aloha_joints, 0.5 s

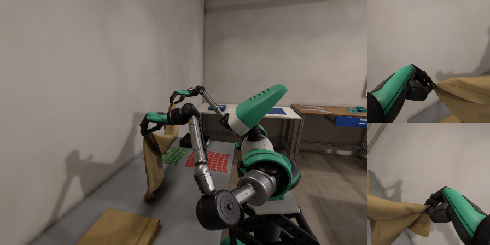R joints 102 68 -40 95 97 -64 -1, 572 -290 447, 52 31 -80, 68 41 61, 0, tips 14 51 120, 23 60 126, 5 53 123, -12 51 122, -28 53 109. L joints 105 58 -44 116 59 -82 42, 553 204 423, 56 -8 -82, -82 10 -57, 0, tips 16 -49 121, 22 -61 126, 5 -48 123, -12 -50 122, -27 -52 109. Torso joints 163. Base. Camera 252 884 681, 20 -94 -29, -98 -20 -1
[1.831, 1.004, -0.761, 2.021, 1.036, -1.437, 0.738, 0.00, 0.016, -0.049, 0.121, 0.022, -0.061, 0.126, 0.005, -0.048, 0.123, -0.012, -0.050, 0.122, -0.027, -0.052, 0.109, 1.782, 1.180, -0.700, 1.653, 1.688, -1.123, -0.025, 0.00, 0.014, 0.051, 0.120, 0.023, 0.060, 0.126, 0.005, 0.053, 0.123, -0.012, 0.051, 0.122, -0.028, 0.053, 0.109, 0.163, 0.000, 0.000, 0.000]

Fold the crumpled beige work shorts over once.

[1.888, 0.917, -0.713, 1.828, 1.051, -1.307, 0.551, 0.00, 0.019, -0.071, 0.108, 0.020, -0.040, 0.118, 0.005, -0.045, 0.121, -0.012, -0.050, 0.122, -0.027, -0.052, 0.109, 1.872, 1.089, -0.696, 1.581, 1.554, -1.105, 0.054, 0.00, 0.019, 0.070, 0.109, 0.020, 0.040, 0.118, 0.005, 0.048, 0.121, -0.012, 0.052, 0.122, -0.028, 0.054, 0.109, 0.163, 0.000, 0.000, 0.000]
